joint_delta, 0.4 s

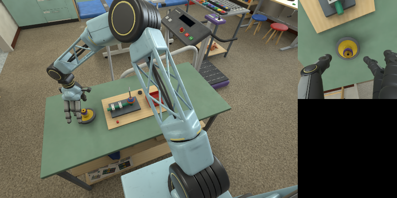R joints -6 45 39 95 -34 52 -102, 661 380 920, 0 1 -100, -94 35 0, 100, tips 0 -61 181, 30 110 168, 0 62 183, -30 110 168. Torso joints 482. Base. Head -20 50. Camera 12 177 1629, 60 -22 -77, -34 -94 0

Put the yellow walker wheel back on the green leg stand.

R500500500500500500500552t500468494i500480510m500529495r500480510 B500500500 E500500
